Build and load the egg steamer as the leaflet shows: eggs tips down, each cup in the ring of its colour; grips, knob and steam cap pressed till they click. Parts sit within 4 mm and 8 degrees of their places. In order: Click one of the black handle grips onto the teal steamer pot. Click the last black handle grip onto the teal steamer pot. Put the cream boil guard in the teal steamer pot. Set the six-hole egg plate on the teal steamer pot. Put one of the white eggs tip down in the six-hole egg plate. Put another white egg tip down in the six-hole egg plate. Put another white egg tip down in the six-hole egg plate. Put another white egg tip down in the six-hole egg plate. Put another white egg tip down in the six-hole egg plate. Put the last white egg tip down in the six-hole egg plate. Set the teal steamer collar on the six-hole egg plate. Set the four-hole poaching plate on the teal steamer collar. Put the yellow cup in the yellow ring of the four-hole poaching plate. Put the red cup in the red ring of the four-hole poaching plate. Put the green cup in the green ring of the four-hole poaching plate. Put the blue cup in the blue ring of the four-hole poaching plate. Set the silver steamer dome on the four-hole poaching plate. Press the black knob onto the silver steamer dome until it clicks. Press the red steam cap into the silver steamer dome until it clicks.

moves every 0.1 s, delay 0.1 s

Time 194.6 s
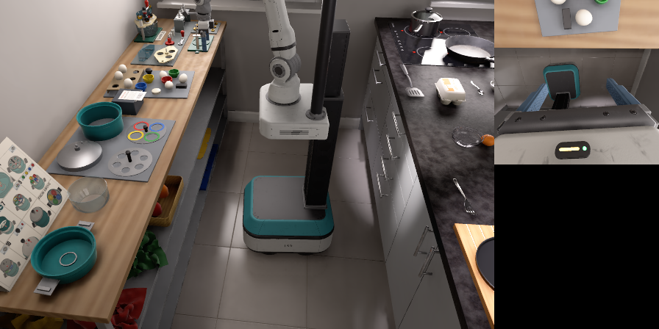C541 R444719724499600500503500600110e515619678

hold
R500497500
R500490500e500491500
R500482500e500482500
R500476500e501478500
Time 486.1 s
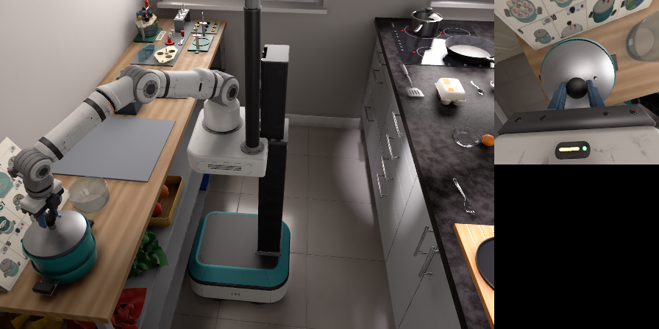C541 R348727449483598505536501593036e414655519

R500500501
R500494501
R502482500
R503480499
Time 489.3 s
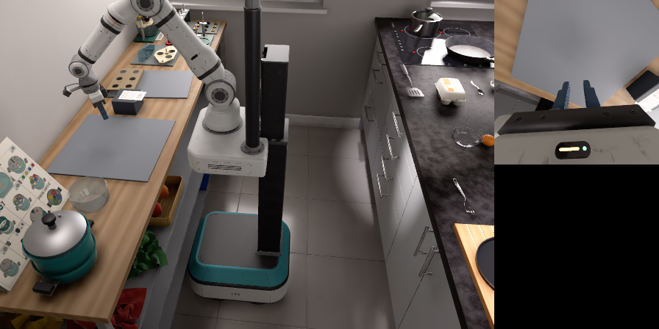C541 R350734597513599506449501586025e414616591

R499511567504486496500
R499511568504487496500
R499511568504487497500
R499510568505486497500
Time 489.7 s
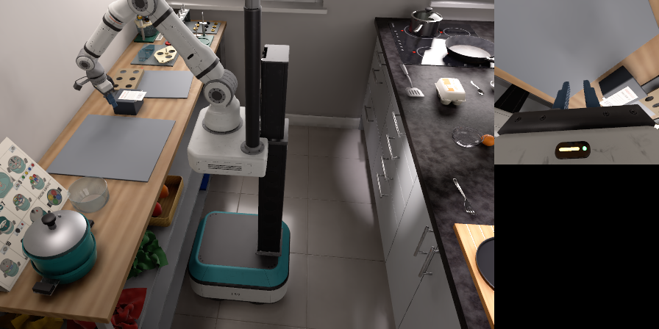C541 R350740630518597515431501572025e408622606

R499510568505486497500
R498511568505486497500
R498511569505487498500
R498511569505487498500
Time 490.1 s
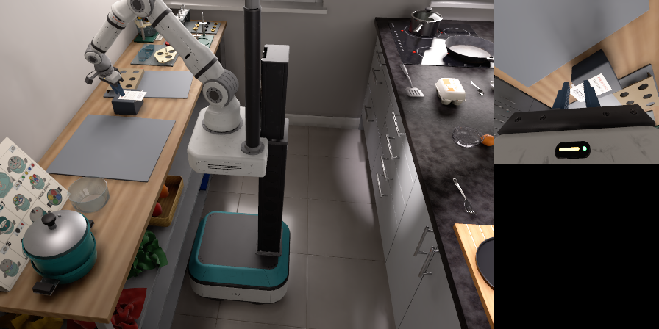C541 R350744656518596523419501559025e405627616

R498511568505487498500
R497512568505487498500
R497511568505488499500
R497511568505488499500
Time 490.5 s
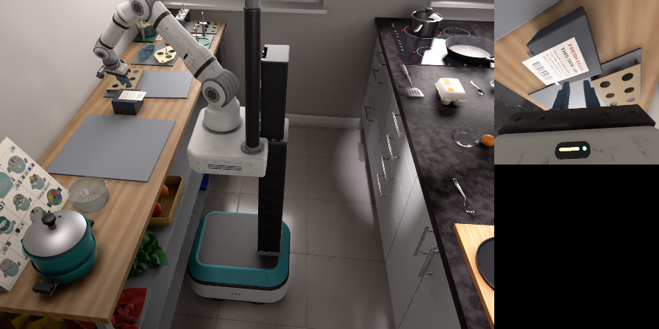C541 R350749686516593532409501542025e403636629

R497511568505488499500
R496512568505489499500
R496511569505489500500
R497511569505489500500
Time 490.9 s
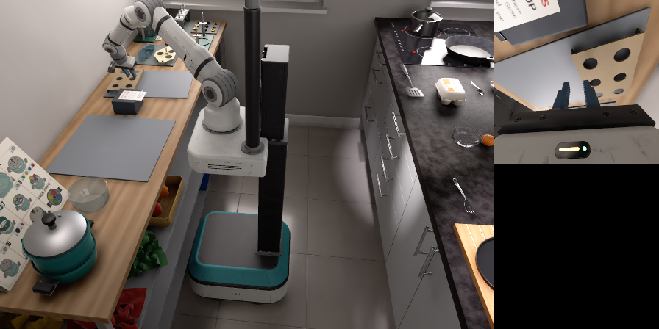C541 R349754715512591540403501526025e402648644

R497511568505490500500
R497512566504491500500
R497512561504492500500
R497512554504493501500
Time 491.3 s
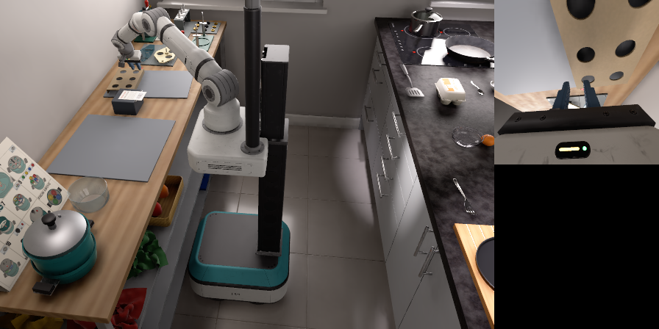C541 R349759744506588546401501511025e404665658

R497511539503495501500
R497510524502497500500
R497506511
hold
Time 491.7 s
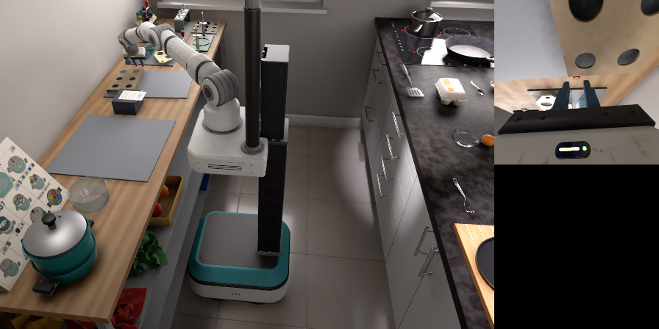C541 R349764762502587549400500504025e405685665

R499500500
hold
hold
hold
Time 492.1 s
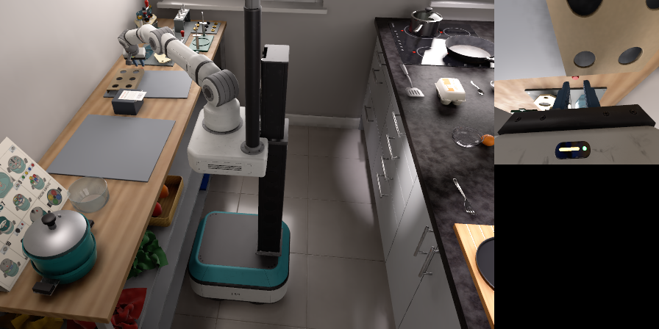C541 R348764763502587550400500504025e405687666

R501508503
R502517506
R502521508
R500517508
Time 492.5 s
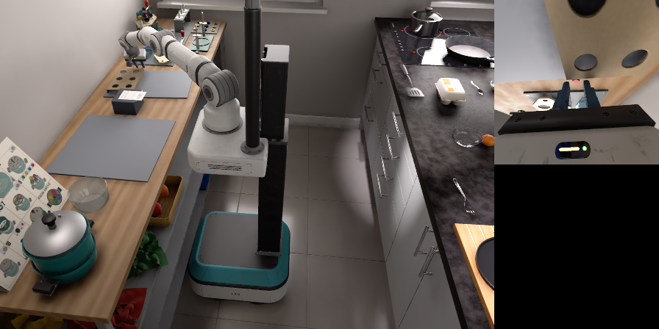C541 R349768764502587550400500504025e405691667

R500509505
hold
hold
hold
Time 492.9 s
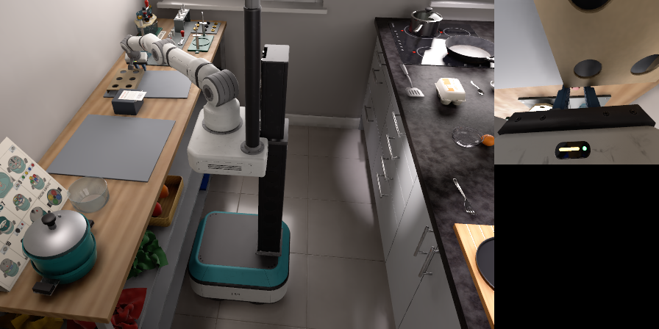C541 R349773766502587550400500504025e405700667

R500500500500500500475
hold
hold
hold
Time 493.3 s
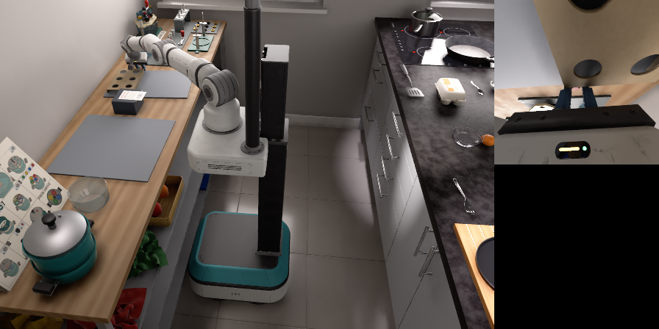C541 R349773766502587550400500504016e405700667

hold
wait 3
R501488499
R501476496500502500500
R501463484500505500500
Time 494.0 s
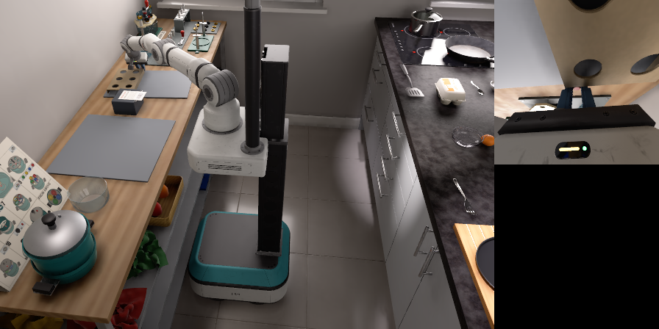C541 R349771766502587550400500504015e405698667

R501458469500508500500
R501458454500511500500
R503465444500513500500
R503472439500515500500
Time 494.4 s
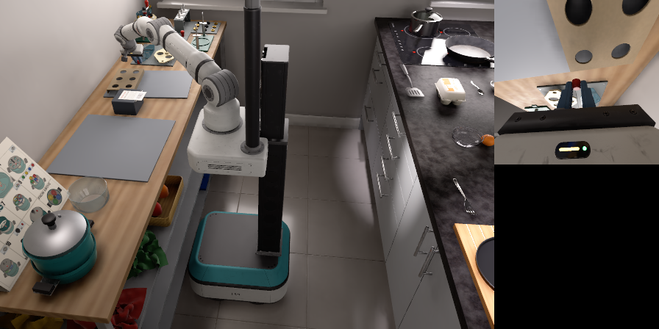C541 R349754754507586550401499515015e404671661

R502477436499516500500
R502481434499517499500
R503483434499518499500
R503484434499519500500
